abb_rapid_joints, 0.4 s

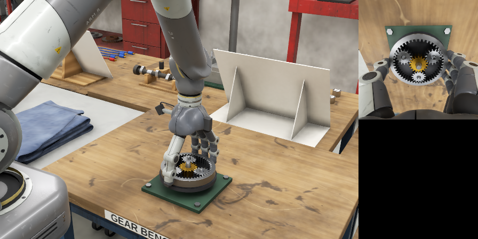R joints 23 43 18 103 -32 43 5, 601 -84 918, 0 0 -100, 99 -16 0, 139, tips 0 -82 177, 30 76 179, 0 81 178, -30 75 179. Torso joints 845. Base. Camera -283 -513 1500, 81 42 -42, 46 -89 1
MoveAbsJ [23.0,43.2,18.0,102.9,-31.5,43.2,4.9], vmax, fine, tool0;
g_MoveTo 139.5;
Set_thumb [0.0,-81.8,176.9];
Set_index [30.3,75.7,179.3];
Set_middle [0.0,81.0,178.1];
Set_ring [-30.3,75.5,179.0];
Set_torso [844.8];
Set_base [0.0,0.0,0.0];

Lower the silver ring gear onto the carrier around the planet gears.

MoveAbsJ [23.0,43.4,17.8,102.9,-31.5,42.8,5.0], vmax, fine, tool0;
g_MoveTo 140.4;
Set_thumb [0.0,-83.2,176.7];
Set_index [30.3,77.7,179.3];
Set_middle [0.0,83.0,178.0];
Set_ring [-30.3,77.4,178.9];
Set_base [0.2,0.0,0.0];
